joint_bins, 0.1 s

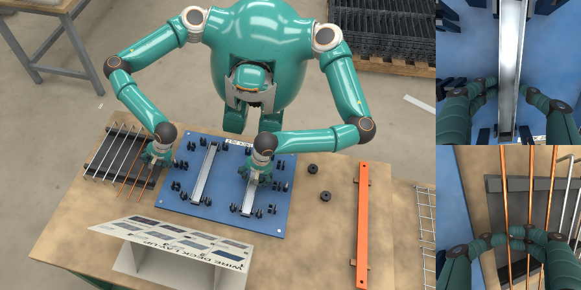R joints 79 59 -76 100 -107 97 -31, 466 -287 26, 0 -36 -93, 0 -93 36, 1, tips 0 -10 130, 12 8 131, -12 8 131. L joints 72 44 -60 102 -104 88 -20, 443 86 25, 1 -10 -99, 0 -99 10, 35, tips 0 26 145, 12 -26 147, -12 -26 146. Torso joints 476. Base. Camera 1001 147 1045, -54 -18 -82, -26 96 -4

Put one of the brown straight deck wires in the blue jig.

128 128 128 128 128 128 128 0 128 128 128 128 128 128 128 128 128 128 128 128 128 128 128 128 77 128 129 129 128 128 128 128 128 128 128 128 128 128
